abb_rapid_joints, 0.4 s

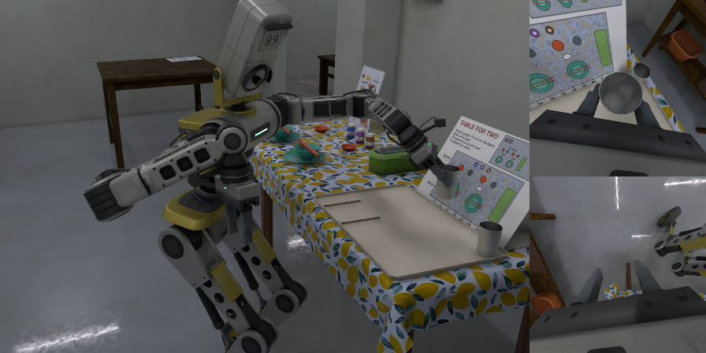R joints 120 99 -91 129 -80 112 -26, 270 -400 202, 8 -5 -100, -84 53 -9, 56. L joints 93 37 -88 96 -130 76 71, 613 166 184, 71 9 -70, 13 -99 1, 54. Torso joints 291. Base. Camera 758 -1217 714, -43 82 -37, 89 46 -1
T_ROB_R: MoveAbsJ [119.6,98.7,-90.5,129.4,-79.5,112.3,-26.0], vmax, fine, tool0;
T_ROB_R: g_MoveTo 56.3;
T_ROB_L: MoveAbsJ [92.9,36.6,-87.8,95.5,-129.6,75.9,70.7], vmax, fine, tool0;
T_ROB_L: g_MoveTo 53.6;
Set_torso [291.2];
Set_base [0.0,0.0,0.0];

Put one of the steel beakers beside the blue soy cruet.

T_ROB_R: MoveAbsJ [119.5,98.9,-90.8,129.6,-79.8,112.0,-26.1], vmax, fine, tool0;
T_ROB_L: MoveAbsJ [92.0,56.4,-86.6,111.5,-129.6,78.7,72.4], vmax, fine, tool0;
T_ROB_L: g_MoveTo 43.5;
Set_torso [293.3];
Set_base [0.1,0.0,0.0];
